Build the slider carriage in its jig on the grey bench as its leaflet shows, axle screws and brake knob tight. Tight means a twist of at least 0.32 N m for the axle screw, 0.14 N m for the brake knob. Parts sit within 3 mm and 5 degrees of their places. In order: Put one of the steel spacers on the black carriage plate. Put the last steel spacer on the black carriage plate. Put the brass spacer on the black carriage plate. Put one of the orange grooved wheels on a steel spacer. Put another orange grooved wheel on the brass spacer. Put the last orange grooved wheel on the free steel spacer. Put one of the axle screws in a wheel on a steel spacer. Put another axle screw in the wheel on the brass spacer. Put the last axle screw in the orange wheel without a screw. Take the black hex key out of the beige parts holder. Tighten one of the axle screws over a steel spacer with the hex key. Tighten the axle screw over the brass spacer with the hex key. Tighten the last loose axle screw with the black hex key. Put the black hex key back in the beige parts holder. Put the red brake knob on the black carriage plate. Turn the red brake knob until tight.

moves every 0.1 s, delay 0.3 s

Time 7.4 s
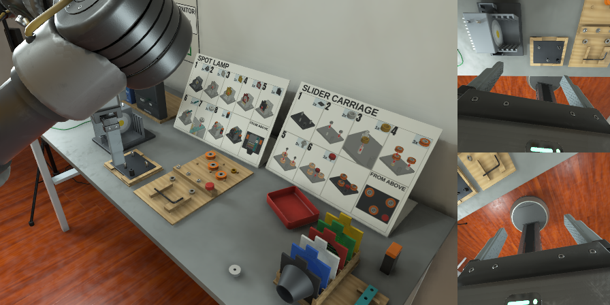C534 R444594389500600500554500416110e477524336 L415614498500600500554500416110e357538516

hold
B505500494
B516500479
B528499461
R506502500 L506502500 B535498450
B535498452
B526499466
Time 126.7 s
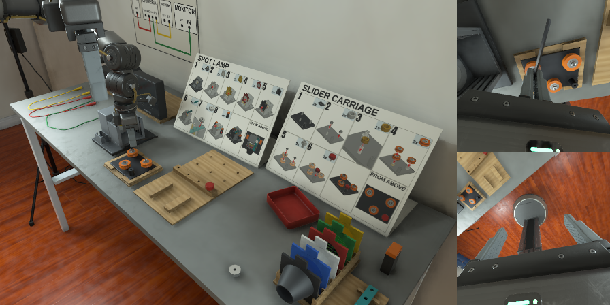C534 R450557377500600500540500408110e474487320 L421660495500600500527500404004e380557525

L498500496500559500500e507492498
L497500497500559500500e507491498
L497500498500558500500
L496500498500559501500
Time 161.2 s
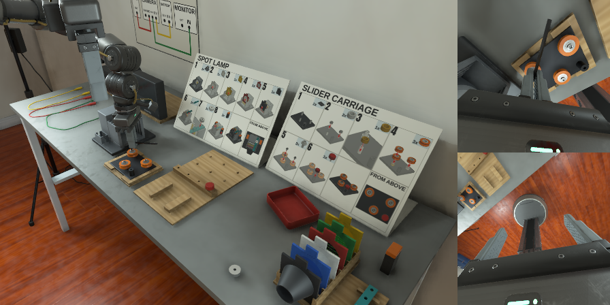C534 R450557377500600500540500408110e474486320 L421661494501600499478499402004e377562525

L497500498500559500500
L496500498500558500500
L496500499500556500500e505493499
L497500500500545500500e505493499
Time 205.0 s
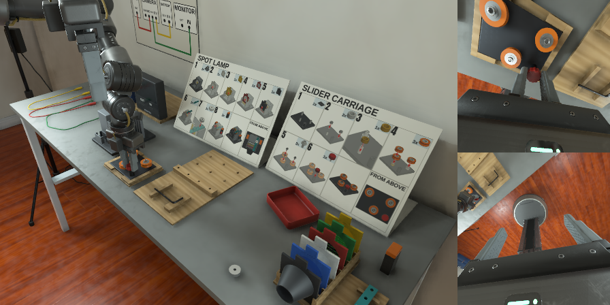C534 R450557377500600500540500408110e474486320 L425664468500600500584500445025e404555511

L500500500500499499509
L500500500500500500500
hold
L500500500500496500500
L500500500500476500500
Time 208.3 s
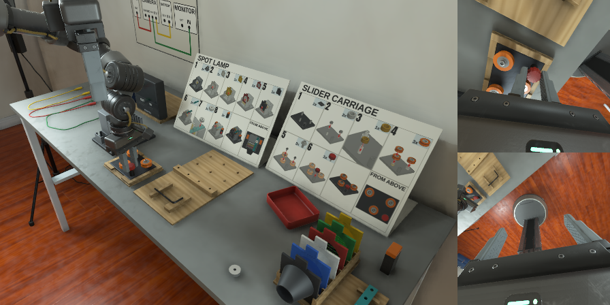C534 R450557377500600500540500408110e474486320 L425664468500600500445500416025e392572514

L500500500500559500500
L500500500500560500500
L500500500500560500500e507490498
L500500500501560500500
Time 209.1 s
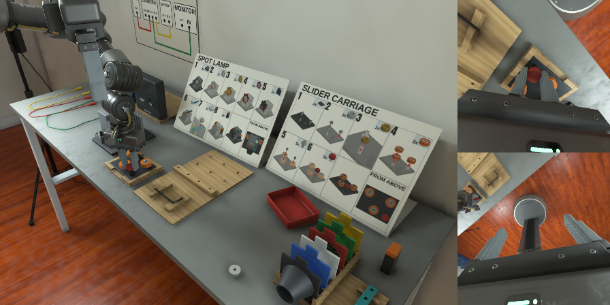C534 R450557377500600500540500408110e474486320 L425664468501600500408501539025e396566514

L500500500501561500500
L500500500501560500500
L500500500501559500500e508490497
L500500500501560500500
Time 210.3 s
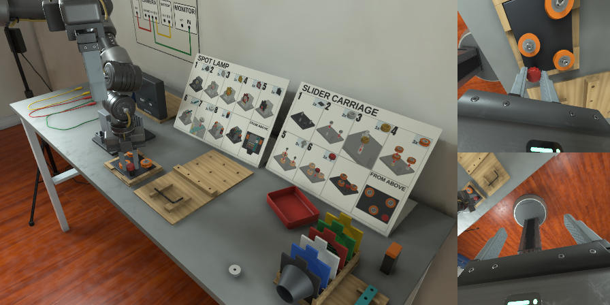C534 R450557377500600500540500408110e474486320 L425664468500600500598500518025e403556511

L500500500500515500500
hold
hold
L500500500500500500514
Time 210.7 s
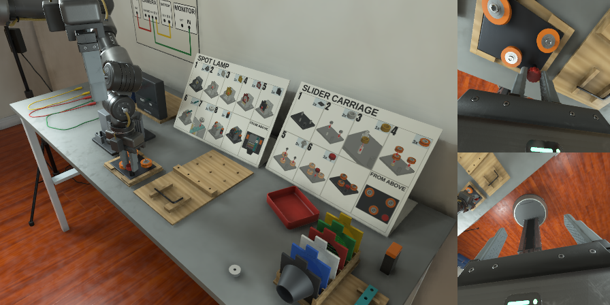C534 R450557377500600500540500408110e474486320 L425664468500600500585500448025e404555510

L500500500500500499509
hold
L500500500500500500500
L500500500500496500500
L500500500500476500500
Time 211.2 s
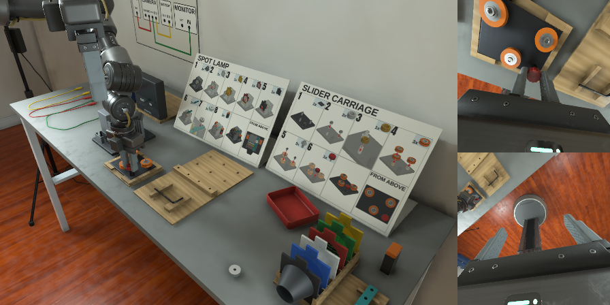C534 R450557377500600500540500408110e474486320 L425664468500600500584500446029e404555510

L500500500500454500500
L500500500500442500500
L500500500500440500500e495506503
L500500500500440500500
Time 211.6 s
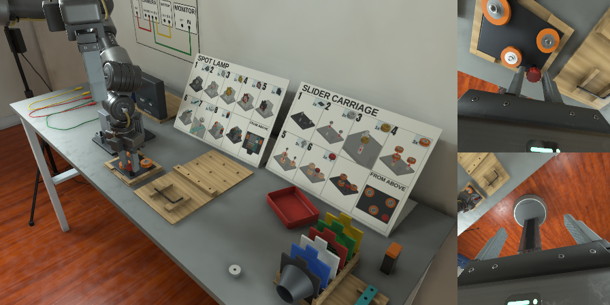C534 R450557377500600500540500408110e474486320 L425664468500600500590500457034e403556511

L500500500500441500500
L500500500500440500500
L500500500500439499500
L499500500500440499500
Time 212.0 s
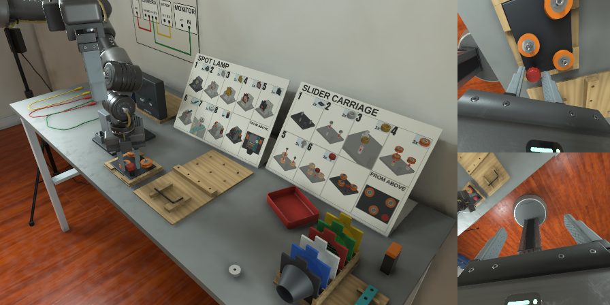C534 R450557377500600500540500408110e474486320 L425664468500600500593500538034e401559512

L500500500500440500500e495507502
L500500500500441500500
L500500500500440500500
L500500500500440500500
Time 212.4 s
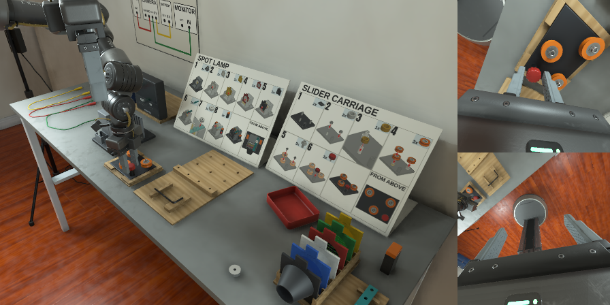C534 R450557377500600500540500408110e474486320 L425664468501600500532500595034e398563513

L500500500500440500500e496506501
L500500500500440500500
L500500500500440500500
L500500500500440500500
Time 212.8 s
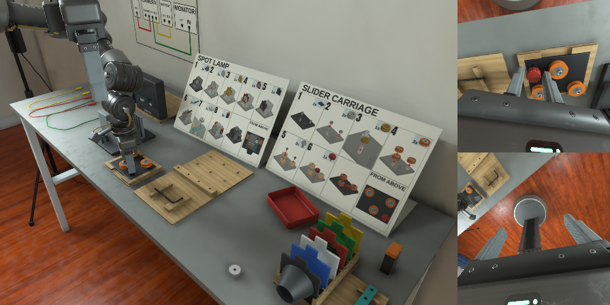C534 R450557377500600500540500408110e474486320 L425664468500600500449500586034e395567514

L499500499500439500500
L500500500500441500500e497505500
L500500500500440500500e501499500
L500500500500440500500e502496500
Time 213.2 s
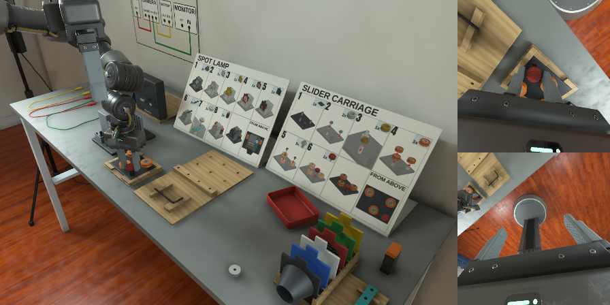C534 R450557377500600500540500408110e474486320 L425664468500600500402500518034e393570514

L500500499500445500482
L500500500500464500500
L499500500500485500500
hold
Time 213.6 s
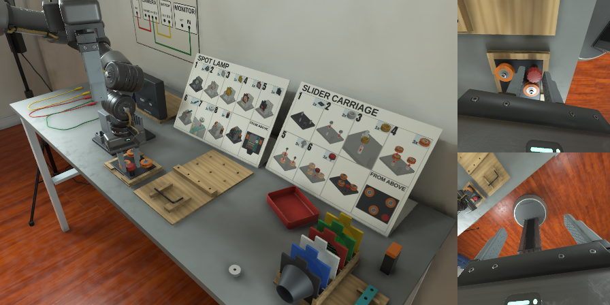C534 R450557377500600500540500408110e474486320 L425664468500600500422500437034e393571514

L500499500500504500500
L500499500500523500500
L500499500500543500500
L500499500500554500500e506491500
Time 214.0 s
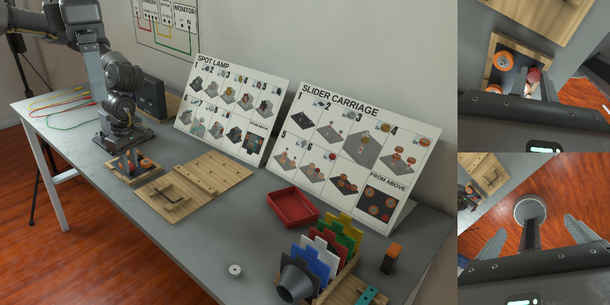C534 R450557377500600500540500408110e474486320 L425665468500600500446500416025e392572514

L500500500500556500500
L500499500500556500500
L500499500500557500500
L500500500500557500500e507490498
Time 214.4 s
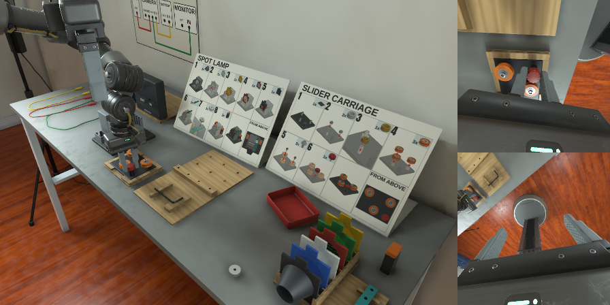C534 R450557377500600500540500408110e474486320 L425665468500600500412500452025e394570514

L500500500501556500500
L500499500501556500500
L500499500500556500500
L500499500500556500500
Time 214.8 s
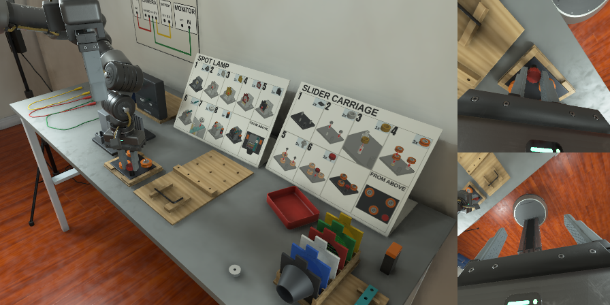C534 R450557377500600500540500408110e474486320 L425665468500600500405500530025e395567514

L500499500501556500500e508490497
L500499500501557500500
L500499500501556500500
L500499500501556500500
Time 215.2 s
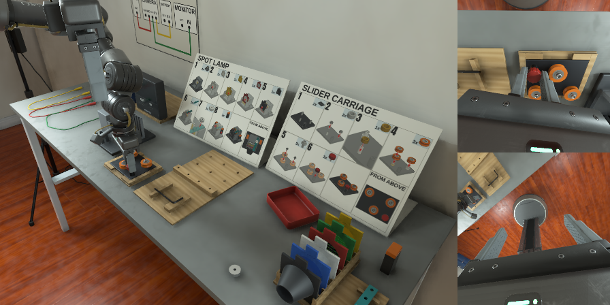C534 R450557377500600500540500408110e474486320 L425665468500600500455501589025e397564513

L500499500501556500500e508489497
L500499500501557500500
L500499500501556500500
L500499500501551500500
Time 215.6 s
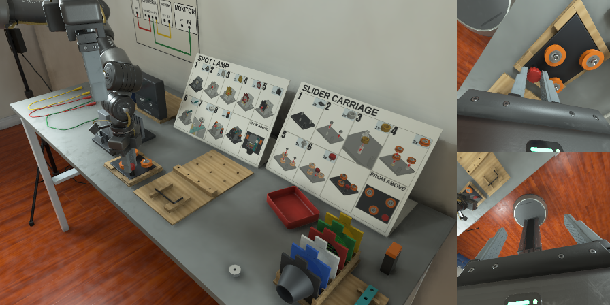C534 R450557377500600500540500408110e474486320 L425665468500600499533500594025e400560513

L500499500500546500500e500500500
L500499500500537500500
L500500499500528499500
L500499499500516499500
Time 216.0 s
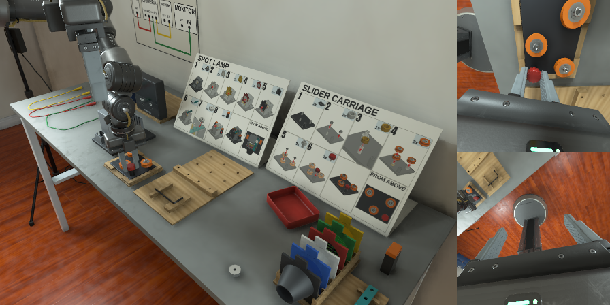C534 R450557377500600500540500408110e474486320 L425665468500600500590500543025e403557511

hold
hold
hold
hold
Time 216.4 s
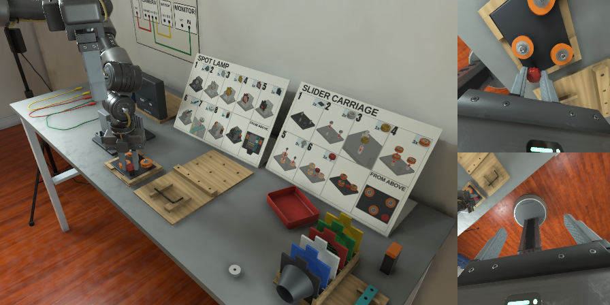C534 R450557377500600500540500408110e474486320 L425665468500600500600500504025e403557511

L500499500500510500500
L500499500500518500500
L500499499500515500500
hold
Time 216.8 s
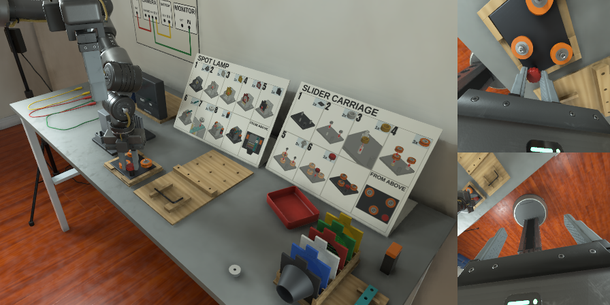C534 R450557377500600500540500408110e474487320 L425665468500600500600500503025e403557511

hold
L500499500500501500515
L500499500500501500511
hold
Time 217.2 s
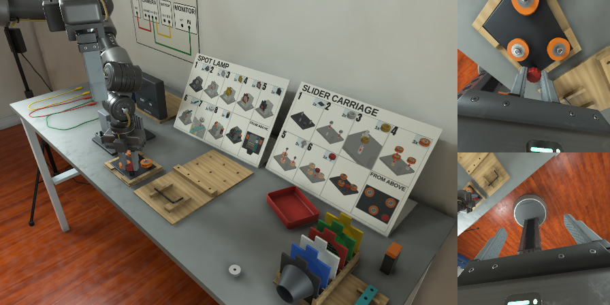C534 R450557377500600500540500408110e474487320 L425665468500600500599500487025e403556511

hold
L500499500
L500492500
L499481499
L496464496
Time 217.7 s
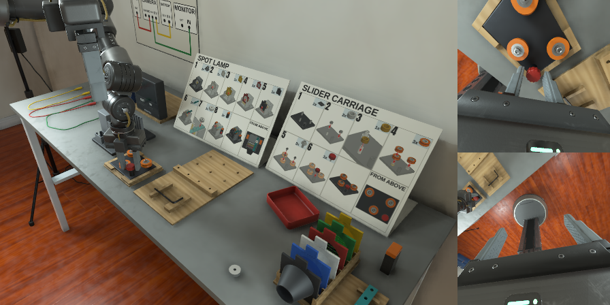C534 R450557377500600500540500408110e474486320 L425664468500600500599500486036e403556511

L492452492500500500534
L487450487
L484457484
L486470486
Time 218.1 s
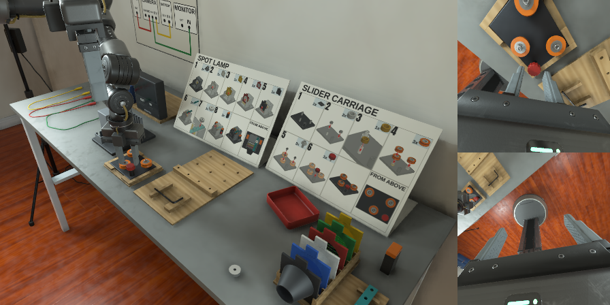C534 R450557377500600500540500408110e474487320 L424657467500600500599500486036e403550512

L491482491
L496491496
L498497499
hold
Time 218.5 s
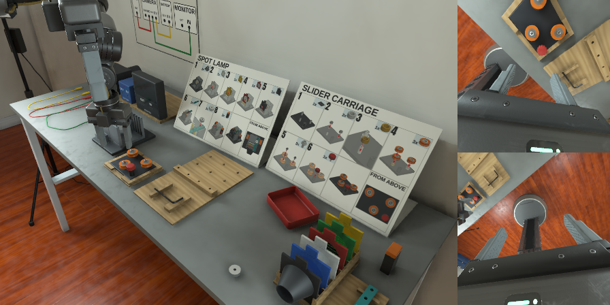C534 R449557377500600500540500408110e474487320 L419639462501600500599499486070e404539512

hold
hold
hold
hold
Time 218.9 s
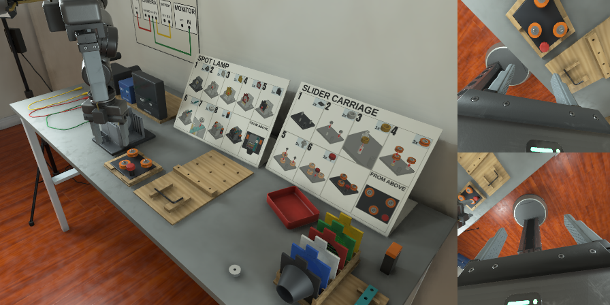C534 R450557377500600500540500408110e474487320 L418637461500600500599500486070e404537512

hold
hold
hold
hold
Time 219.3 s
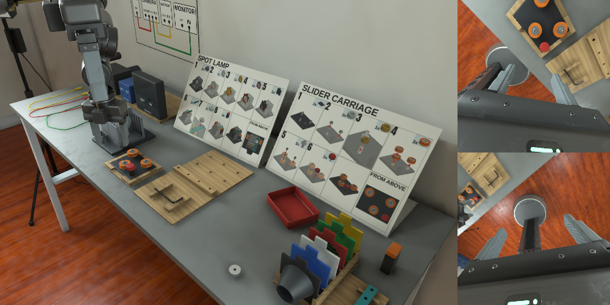C534 R450557377500600500540500408110e474487320 L417637461500600500599500486070e404537512

hold
hold
hold
hold
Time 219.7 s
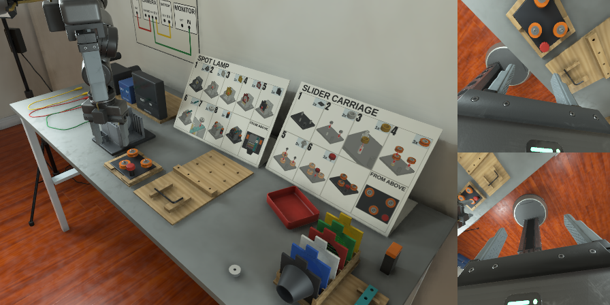C534 R450557377500600500540500408110e474487320 L417637461500600500599500486070e404537512

done
